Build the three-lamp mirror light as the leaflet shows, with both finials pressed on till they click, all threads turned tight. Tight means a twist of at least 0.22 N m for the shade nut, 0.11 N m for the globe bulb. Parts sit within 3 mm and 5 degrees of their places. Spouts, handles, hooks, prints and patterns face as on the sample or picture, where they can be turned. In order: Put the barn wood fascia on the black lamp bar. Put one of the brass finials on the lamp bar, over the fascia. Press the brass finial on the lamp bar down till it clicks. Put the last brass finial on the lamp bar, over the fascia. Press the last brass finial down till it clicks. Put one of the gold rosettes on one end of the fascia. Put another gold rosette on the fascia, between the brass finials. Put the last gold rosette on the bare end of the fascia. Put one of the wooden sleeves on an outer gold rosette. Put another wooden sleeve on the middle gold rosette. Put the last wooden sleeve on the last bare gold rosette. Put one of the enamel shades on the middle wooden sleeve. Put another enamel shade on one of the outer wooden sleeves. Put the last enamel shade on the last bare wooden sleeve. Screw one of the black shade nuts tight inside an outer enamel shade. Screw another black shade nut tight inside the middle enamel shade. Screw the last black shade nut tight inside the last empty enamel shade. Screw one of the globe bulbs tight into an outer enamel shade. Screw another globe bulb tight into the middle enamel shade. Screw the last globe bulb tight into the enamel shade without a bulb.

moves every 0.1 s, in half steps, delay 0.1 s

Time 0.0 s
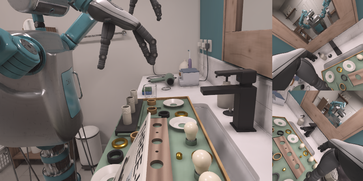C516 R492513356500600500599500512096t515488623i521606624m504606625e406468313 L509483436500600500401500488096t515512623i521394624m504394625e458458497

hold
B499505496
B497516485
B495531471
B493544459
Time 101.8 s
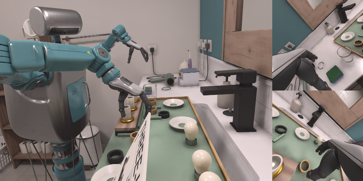C516 R492565392500600500595501468067t515506624i524587625m506587625e421504344 L500536544500600500401500513096t515512623i521394624m504394625e437515603

R500538500e506514499
R498518501
hold
hold
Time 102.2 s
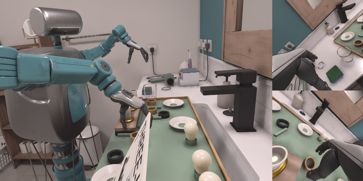C516 R492574392500600500595500468067t515506624i524587625m506587625e423509344 L500536544500600500401500513096t515512623i521394624m504394625e437516603

hold
R500512500t500503500i499497500m500497500
R502524499i499498500m500499500
R502536499t500507500i499496500m500497500
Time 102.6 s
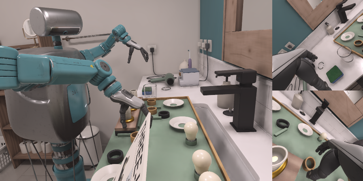C516 R492574392500600500595500468066t515506624i524587625m506587625e423509344 L500536544500600500401500513096t515512623i521394624m504394625e437516603

R500540500t500501500i500499500m500499500e508530498 Le501500502
R500536500t500505500i500497500m500496500
R499526498t500499500i501500500m500499500
R500512500
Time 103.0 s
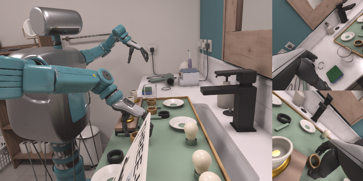C516 R492582392500600500595500468058t515510624i523584625m506584625e425514344 L500536544500600500401500513096t515512623i521394624m504394625e437516603

Ri500501500m500501500
hold
hold
Rt500505500i500495500m500495500
hold
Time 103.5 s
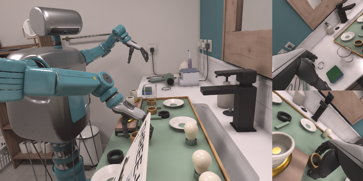C516 R492583392500600500595500468059t515510624i524584625m506584625e425514344 L500536544500600500401500513096t515512623i521394624m504394625e437516603

Rt500505500i500495500m500495500
Rt500504500i500495500m500495500
Rt500504500i500495500m500495500
Rt500504500i500495500m500495500
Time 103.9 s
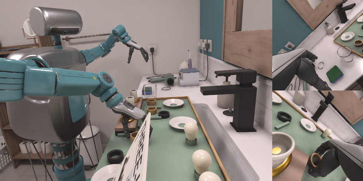C516 R492583392500600500595500468046t515516625i524577625m506577625e425514344 L500536544500600500401500513096t515512623i521394624m504394625e437516603

Rt500504500i500495500m500495500
Rt500501500i500499500m500499500
Rt500506499i500498500m500498499
Rt501512498i499496499m500496498
Rt501514498i499494499m500494498
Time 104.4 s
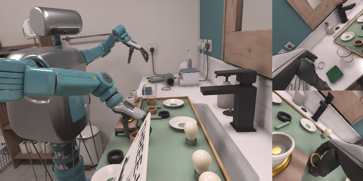C516 R492583392500600500595500468042t515517625i524574626m506574626e425514344 L500536544500600500401500513096t515512623i521394624m504394625e437516603

hold
R500494500t501514498i499493499m500493499
R500482500
R500462500
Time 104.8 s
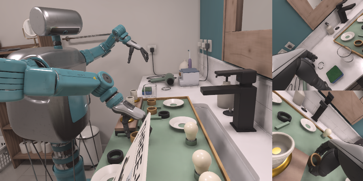C516 R492583392500600500595500468040t515519624i524574625m506574625e425514344 L500536544500600500401500513096t515512623i521394624m504394625e437516603

R500438500
R500418500
R500408500e485464502
R500410512
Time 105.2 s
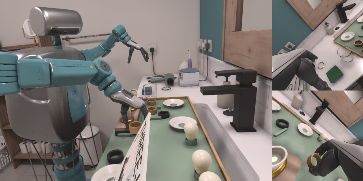C516 R492571392500600500595500468040t515519625i524574625m506574626e422511343 L500536544500600500401500513096t515512623i521394624m504394625e437516603

R499418533
R499440559
R499466585
R499486602e574450560
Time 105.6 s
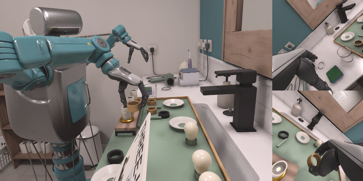C516 R492554399500600500595500468040t515519625i524574625m506574626e425502346 L500536544500600500401500513096t515512623i521394624m504394625e437516603

R500496606e576450570
R498498604
R497500605500500500500
R498500604
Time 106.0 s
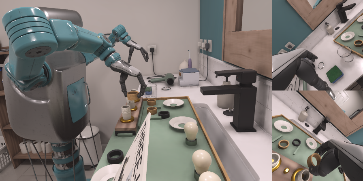C516 R492552421500600500595500468040t515519625i524574625m506574626e441492361 L500536544500600500401500513096t515512623i521394624m504394625e437516603

R500500606e559474595
R500500606
R497498605
R497500605
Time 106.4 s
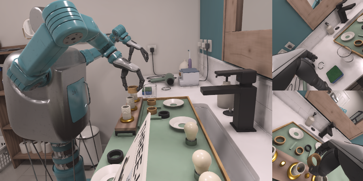C516 R491552443500600500595500468040t515519625i524574625m506574626e454487381 L500536544500600500401500513096t515512623i521394624m504394625e437516603

R498502604e529494604
R498508600
R497514591
R497522568
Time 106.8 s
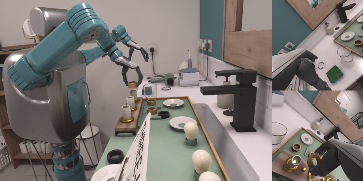C516 R491553465500600499595500468040t515519625i524574625m506573626e461486403 L500536544500600500401500513096t515512623i521394624m504394625e437516603

R500524538
R501518513502502499500
R501510502
hold
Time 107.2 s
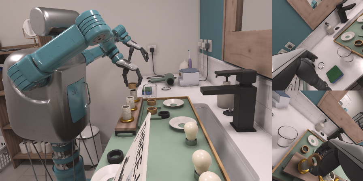C516 R490557475500600500595500468040t515519625i524574625m506573626e463489413 L500536544500600500401500513096t515512623i521394624m504394625e437516603

hold
Rt500513498m500493498
hold
hold
R500506500
